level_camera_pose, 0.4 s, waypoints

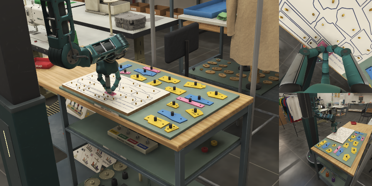R -163 655 1466, 0 99 15, 87 8 -49, 6, tips 0 -11 151, 10 6 152, -11 6 152. Base. Camera 725, -2 42 91, 100 5 0
R459664617500599515587508451006t500500500i500500500m500500500 B500500500

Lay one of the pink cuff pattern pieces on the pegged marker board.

R459665616500599515587508452000t500512493i485491490m516491490
